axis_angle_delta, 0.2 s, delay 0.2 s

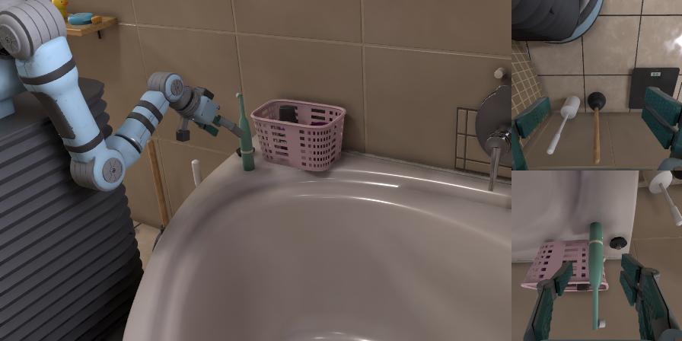R 478 -241 135, 70 -6 -71, 9 100 0, 68. L 357 212 64, 0 0 -100, 0 100 0, 120. Camera -612 -1190 740, 70 56 -45, 58 -81 -10

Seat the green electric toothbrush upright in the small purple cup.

right position: 2.6 -0.3 -0.5; rotation: -0.67 -0.71 -0.22 0.1
left position: 0.0 0.0 0.0
